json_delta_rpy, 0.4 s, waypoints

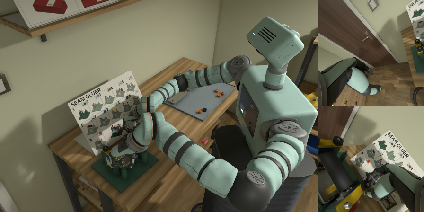R 562 -140 157, 0 0 -100, 86 -51 0, 17, tips 10 24 104, 19 54 105, 6 53 105. L 557 231 347, 0 0 -100, -100 0 0, 21, tips 13 -16 104, 13 -62 105, 5 -37 62. Base. Camera 462 763 992, -3 -79 -61, -100 4 0

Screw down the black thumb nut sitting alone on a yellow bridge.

{"right": {"position": {"x": 0.6, "y": 2.1, "z": 0.3}, "rotation": {"roll": 0.1, "pitch": 0.0, "yaw": -0.3}, "grip": 0.25, "thumb": {"thumb_x": -0.2, "thumb_y": -1.3, "thumb_z": 0.1}, "index": {"index_x": 0.1, "index_y": 1.0, "index_z": 0.0}, "middle": {"middle_x": -0.5, "middle_y": 2.1, "middle_z": 0.3}}, "left": {"position": {"x": 0.4, "y": 1.0, "z": -0.4}, "rotation": {"roll": -0.1, "pitch": 0.0, "yaw": 0.0}, "thumb": {"thumb_x": -0.3, "thumb_y": 0.4, "thumb_z": 0.0}, "index": {"index_x": 0.0, "index_y": 0.3, "index_z": 0.0}, "middle": {"middle_x": -0.3, "middle_y": -0.2, "middle_z": -0.1}}, "base": {"forward": 0.0, "left": 0.1, "turn_left": 0.0}}
